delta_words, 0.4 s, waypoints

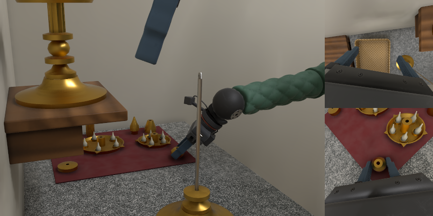R 47 422 1016, -65 74 15, 22 0 97, 41. L -13 50 410, -33 93 -13, -2 13 99, 110. Base. Camera 1205, 0 27 96, 100 0 0

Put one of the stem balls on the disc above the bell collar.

R right 1 up 56 near 30 ccw 5 close 10 L right 0 B500500500
